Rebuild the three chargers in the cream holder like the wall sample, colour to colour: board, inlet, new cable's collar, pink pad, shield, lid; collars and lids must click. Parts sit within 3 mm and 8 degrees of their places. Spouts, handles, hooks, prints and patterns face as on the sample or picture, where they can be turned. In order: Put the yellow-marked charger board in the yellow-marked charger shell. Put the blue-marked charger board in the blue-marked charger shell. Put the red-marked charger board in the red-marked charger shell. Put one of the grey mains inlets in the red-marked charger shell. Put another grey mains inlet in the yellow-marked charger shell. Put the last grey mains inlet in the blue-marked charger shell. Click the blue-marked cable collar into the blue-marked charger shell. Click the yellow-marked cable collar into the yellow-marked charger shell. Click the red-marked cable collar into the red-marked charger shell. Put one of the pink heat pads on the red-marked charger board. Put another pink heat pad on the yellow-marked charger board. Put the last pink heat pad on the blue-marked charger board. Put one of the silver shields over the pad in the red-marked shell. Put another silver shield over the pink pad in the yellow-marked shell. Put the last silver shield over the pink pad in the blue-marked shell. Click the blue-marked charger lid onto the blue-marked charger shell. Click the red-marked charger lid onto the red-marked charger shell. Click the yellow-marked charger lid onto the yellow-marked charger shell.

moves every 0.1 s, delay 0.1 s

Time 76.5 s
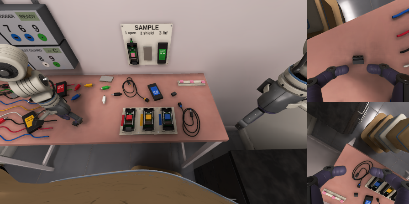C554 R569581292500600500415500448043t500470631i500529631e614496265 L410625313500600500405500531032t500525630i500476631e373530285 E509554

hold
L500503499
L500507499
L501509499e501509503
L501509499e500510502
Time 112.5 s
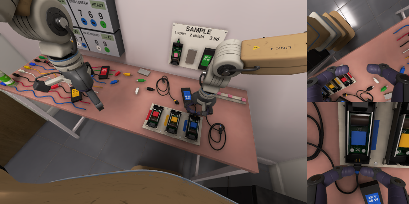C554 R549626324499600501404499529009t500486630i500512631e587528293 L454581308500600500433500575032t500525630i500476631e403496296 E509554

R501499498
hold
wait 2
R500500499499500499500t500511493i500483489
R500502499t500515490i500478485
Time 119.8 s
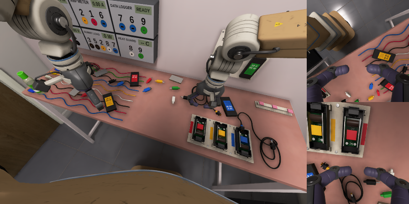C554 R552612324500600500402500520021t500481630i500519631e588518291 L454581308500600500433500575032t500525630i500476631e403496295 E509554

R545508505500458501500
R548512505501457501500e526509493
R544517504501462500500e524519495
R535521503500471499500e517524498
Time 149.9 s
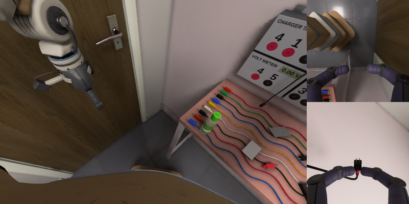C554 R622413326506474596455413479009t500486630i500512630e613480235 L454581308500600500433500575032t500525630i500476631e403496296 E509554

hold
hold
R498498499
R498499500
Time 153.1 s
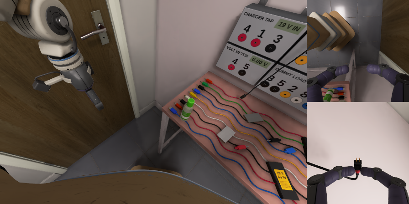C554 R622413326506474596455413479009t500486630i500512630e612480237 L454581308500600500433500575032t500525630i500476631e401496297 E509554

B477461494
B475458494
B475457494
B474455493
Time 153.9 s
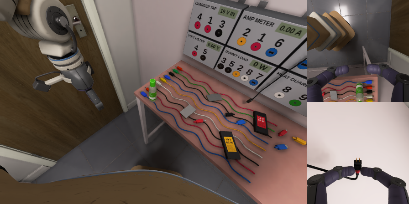C554 R622413327506474596455413479009t500486630i500512630e611480238 L454581308500600500433500575032t500525630i500476631e400496298 E509554

B471450492
B470448492
B469447492
B469447492
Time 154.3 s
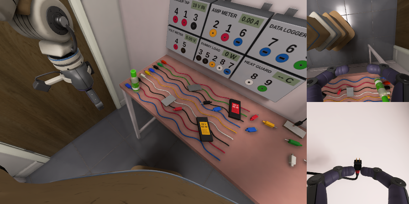C554 R622413327506474596455413479009t500486630i500512630e610480238 L454581308500600500433500575032t500525630i500476631e400496298 E509554

B469447492
B470449492
B471450492
B471450493
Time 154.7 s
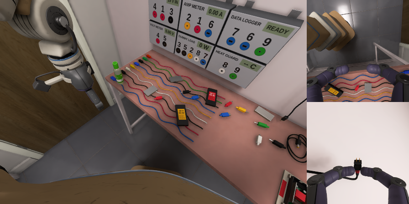C554 R622413327506474596455413479009t500486630i500512630e610480238 L454581308500600500433500575032t500525630i500476631e400496298 E509554

B472451493
B472451492
B473454493
B473455493
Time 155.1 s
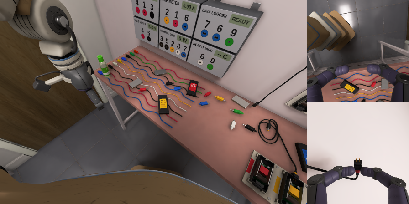C554 R622413327506474596455413479009t500486630i500512630e610480238 L454581308500600500433500575032t500525630i500476631e400496298 E509554

B474455493
B476458494
B478461494
B478463494
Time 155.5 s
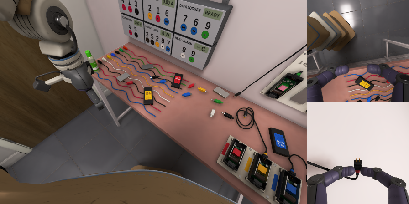C554 R622413327506474596455413479009t500486630i500512630e611480238 L454581308500600500433500575032t500525630i500476631e400496298 E509554

B480466495
B482468495
B483471496
B485474496
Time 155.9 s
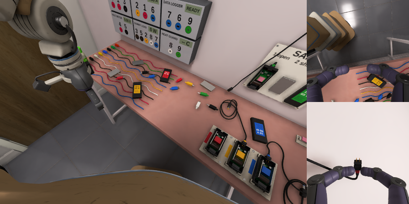C554 R622413327506474596455413479009t500486630i500512630e611480237 L454581308500600500433500575032t500525630i500476631e401496297 E509554

B487477496
B489480497
B490483498
B492487498
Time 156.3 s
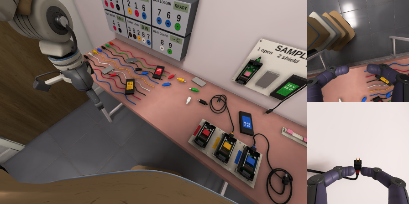C554 R622413327506474596455413479009t500486630i500512630e612480237 L454581308500600500433500575032t500525630i500476631e401496297 E509554

B494490498
B496493499
hold
hold
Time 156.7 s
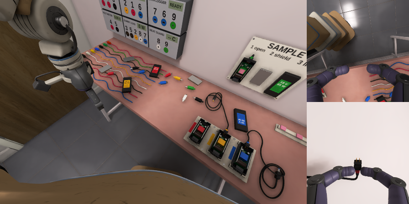C554 R622413327506474596455413479009t500486630i500512630e612480236 L454581308500600500433500575032t500525630i500476631e402496296 E509554

hold
hold
hold
hold
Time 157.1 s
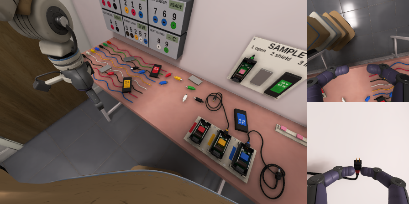C554 R622413327506474596455413479009t500486630i500512630e613480236 L454581308500600500433500575032t500525630i500476631e403496296 E509554

hold
hold
hold
hold
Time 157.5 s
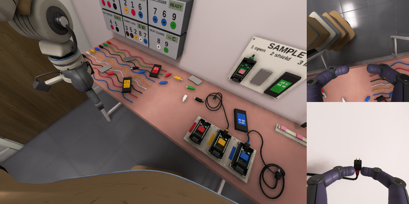C554 R622413327506474596455413479009t500486630i500512630e613480236 L454581308500600500433500575032t500525630i500476631e403496296 E509554

hold
hold
hold
hold
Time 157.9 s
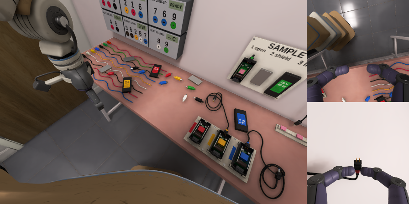C554 R622413327506474596455413479009t500486630i500512630e613480236 L454581308500600500433500575032t500525630i500476631e403496296 E509554

hold
hold
hold
hold
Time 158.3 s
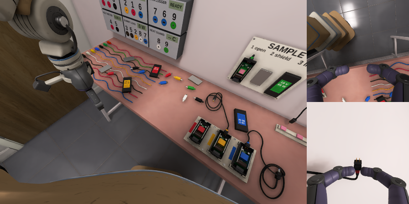C554 R622413327506474596455413479009t500486630i500512630e613480236 L454581308500600500433500575032t500525630i500476631e403496296 E509554

hold
hold
hold
hold
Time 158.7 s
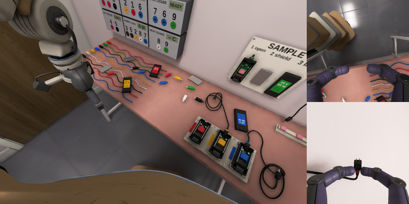C554 R622413327506474596455413479009t500486630i500512630e613480236 L454581308500600500433500575032t500525630i500476631e403496296 E509554

hold
hold
hold
hold
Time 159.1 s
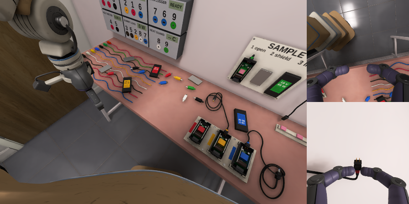C554 R622413327506474596455413479009t500486630i500512630e613480236 L454581308500600500433500575032t500525630i500476631e403496296 E509554

hold
hold
hold
hold
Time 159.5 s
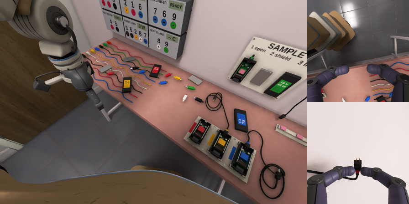C554 R622413327506474596455413479009t500486630i500512630e613480236 L454581308500600500433500575032t500525630i500476631e403496296 E509554

hold
hold
hold
hold
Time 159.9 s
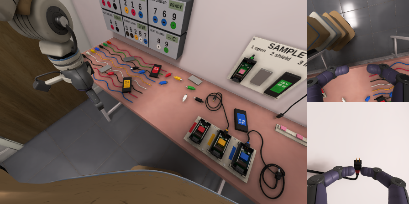C554 R622413327506474596455413479009t500486630i500512630e613480236 L454581308500600500433500575032t500525630i500476631e403496296 E509554

hold
hold
hold
hold
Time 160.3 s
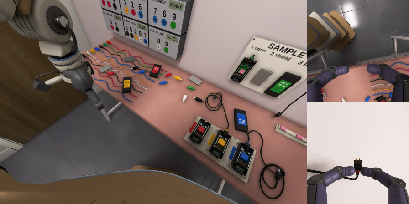C554 R622413327506474596455413479009t500486630i500512630e613480236 L454581308500600500433500575032t500525630i500476631e403496296 E509554

hold
hold
hold
hold
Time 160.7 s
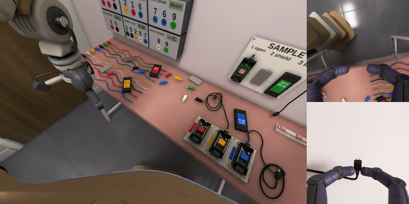C554 R622413327506474596455413479009t500486630i500512630e613480236 L454581308500600500433500575032t500525630i500476631e403496296 E509554

hold
hold
hold
hold
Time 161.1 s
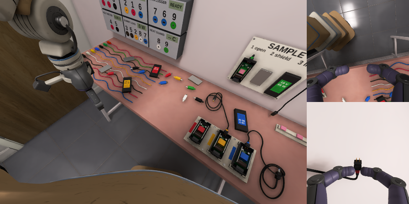C554 R622413327506474596455413479009t500486630i500512630e613480236 L454581308500600500433500575032t500525630i500476631e403496296 E509554

hold
hold
hold
hold
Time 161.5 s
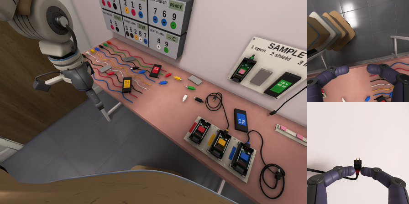C554 R622413327506474596455413479009t500486630i500512630e613480236 L454581308500600500433500575032t500525630i500476631e403496296 E509554

hold
Rt500507497i500487492
hold
hold
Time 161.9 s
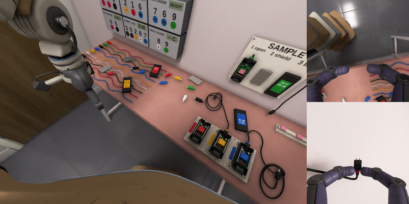C554 R622413327506474596455413479009t500486631i500512630e613480236 L454581308500600500433500575032t500525630i500476631e403496296 E509554

hold
Ri500490494
hold
Rt500509493i500494498
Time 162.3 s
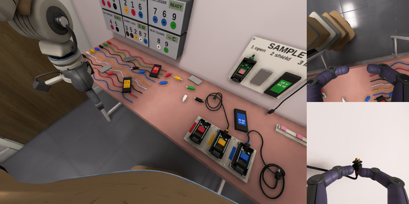C554 R622413327506474596455413479007t500484633i500508626e613480236 L454581308500600500433500575032t500525630i500476631e403496296 E509554

hold
Rt500510492i500496501
hold
hold
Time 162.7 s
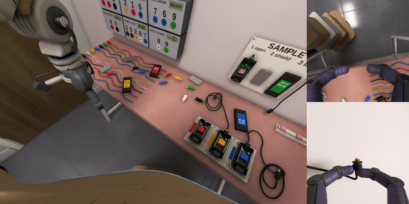C554 R622413327506474596455413479007t500484633i500508626e613480236 L454581308500600500433500575032t500525630i500476631e403496296 E509554

hold
hold
Rt500510493i500491495
hold
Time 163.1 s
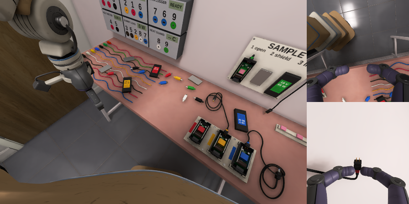C554 R622413327506474596455413479009t500487630i500512631e613480236 L454581308500600500433500575032t500525630i500476631e403496296 E509554

Rt500508495i500489493
hold
hold
hold
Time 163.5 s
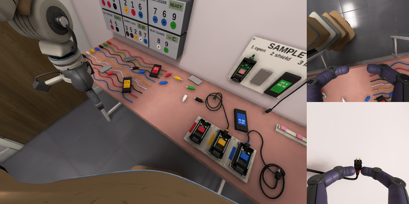C554 R622413327506474596455413479009t500487630i500513631e613480236 L454581308500600500433500575032t500525630i500476631e403496296 E509554

hold
hold
hold
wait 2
R497499499501502497500
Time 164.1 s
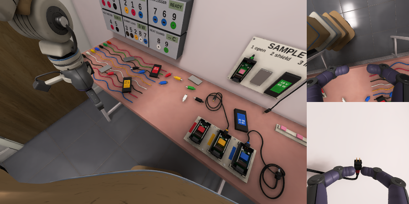C554 R622413327506474596455413479009t500487630i500513631e613480236 L454581308500600500433500575032t500525630i500476631e403496296 E509554

R493499500502503494500
R482499501502503494500e505506507
R471499502502501496500e503505512
R460498504501493502500e499503516
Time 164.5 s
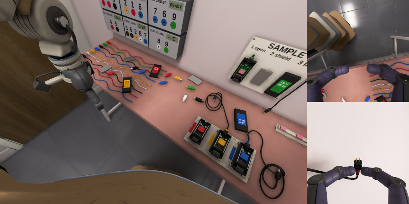C554 R619413327508471596449416479009t500487630i500513631e615481236 L454581308500600500433500575032t500525630i500476631e402496296 E509554

R453498505500485508500e496501516
R452498505499480512500t500507496i500488492e494501514
R452498504499477513500
R452499504498478512500
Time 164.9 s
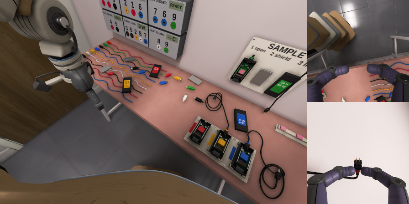C554 R600413330493471596462412471009t500487630i500513631e614482242 L454581308500600500433500575032t500525630i500476631e403496296 E509554

R449499505497481510500
R447498506496485507500 L499499499
R445498506497489504500
R445498506498493501500
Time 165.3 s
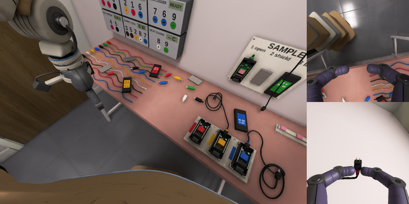C554 R578413332471473592485407468009t500487631i500512631e608481248 L454581308500600500433500575032t500525630i500476631e402496296 E509554

R446498505499497498500
R446499505500501495500e470488506
R445499505501504494500e466488504
R445499505502503495500e464490506
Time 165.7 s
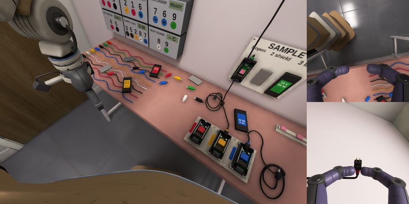C554 R555413335466476591485406469009t500487631i500512631e597476252 L454581308500600500433500575032t500525630i500476631e403496296 E509554

R446498505503501496500
R447499506501497499500
R448501506500493503500
R450506505497490505500
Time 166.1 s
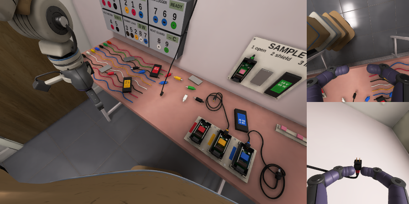C554 R531413338466475591480408467009t500487631i500512631e582473255 L454581308500600500433500575032t500525630i500476631e403496296 E509554

R453511505495488505500
R458522503492487503500
R467533502488487500500
R480541501485489497500
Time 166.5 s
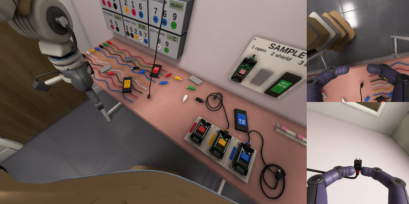C554 R510419341453480586490404472009t500487631i500512631e571474259 L454581308500600500433500575032t500525630i500476631e403496296 E509554

R492547500483491495500e508505508
R501549498482491493500e513503505
R507549497482491491500
R508548497482491491500
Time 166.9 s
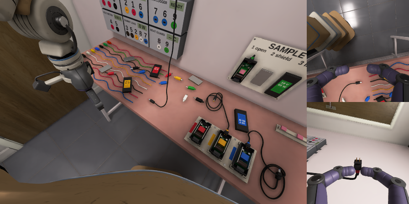C554 R504439342440504580486401494009t500487631i500512631e574477263 L454581308500600500433500575032t500525630i500476631e403496296 E509554

R507550498481491492500
R507549498482492492500
R507549498483492490500
R506550497484493489500e491502503
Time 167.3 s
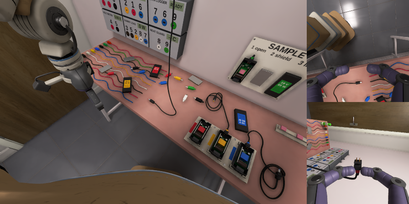C554 R506461341432531567474405518009t500487631i500512631e577479266 L454581308500600500433500575032t500525630i500476631e403496296 E509554

R505550497485494488500e493501501
R506551497486495487500e491501502
R506551497487495486500e487502503
R506552498488496484500e483503505
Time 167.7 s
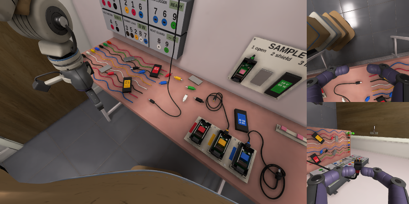C554 R508484341435556551456417534009t500487631i500512631e574480267 L454581308500600500433500575032t500525630i500476631e403496296 E509554

R506550498489497484500e480504506
R505550497491498484500
R505552497491498484500
R506552497492500485500e488509508
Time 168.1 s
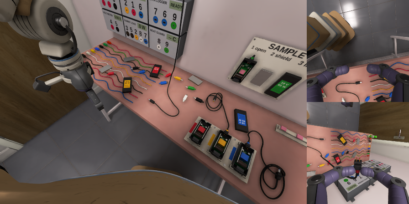C554 R511507341448577537436436543009t500487631i500512631e568481269 L454581308500600500433500575032t500525630i500476631e403496296 E509554

R506552497493501486500e493509509
R509553496493502487500
R511553496493502488500
R515551496494501490500e504513513
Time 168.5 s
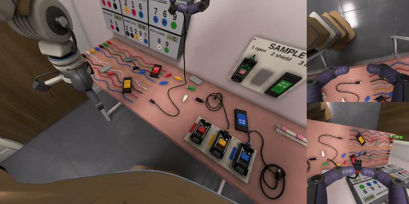C554 R514530340466590528425456550009t500487631i500512631e565485273 L454581308500600500433500575032t500525630i500476631e403496296 E509554

R520550496494501491500e508512512
R525546495494501492500
R527544495494501493500
R530544494495501494500
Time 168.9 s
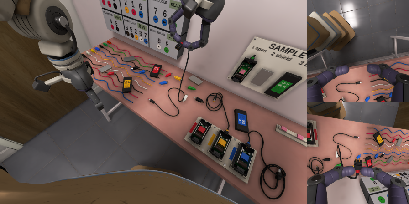C554 R522552339479596520421472555009t500487631i500512631e569490278 L454581308500600500433500575032t500525630i500476631e403496295 E509554

R533542494496501495500
R535541494497501496500
R536540494497501497500
R535539493496501497500
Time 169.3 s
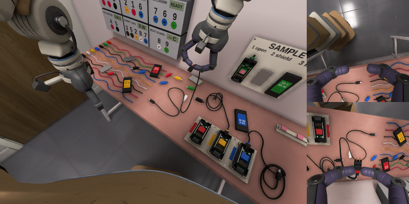C554 R536572337487598514420482557009t500487631i500512631e579498284 L454581308500600500433500575032t500525630i500476631e403496295 E509554

R535539493496501496500
R535540492495500496500
R533540490495500496500
R530541486496501495500
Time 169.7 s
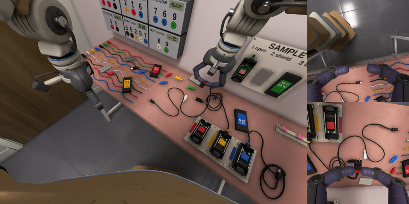C554 R551590335492599507420489559009t500487631i500512631e589507287 L454581308500600500433500575032t500525630i500476631e403496295 E509554

R526541481496501495500
R519539472497501496500e514519502
R509535466498501497500e514516500
R502533466e510517501
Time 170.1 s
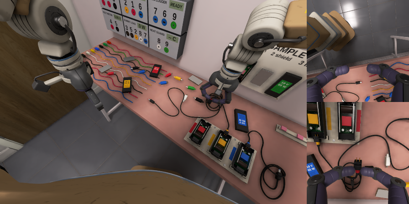C554 R562608327499600502420498560009t500487631i500512631e596516288 L454581308500600500433500575032t500525630i500476631e403496295 E509554

R498530473
R498523484
R499514493
R500506497
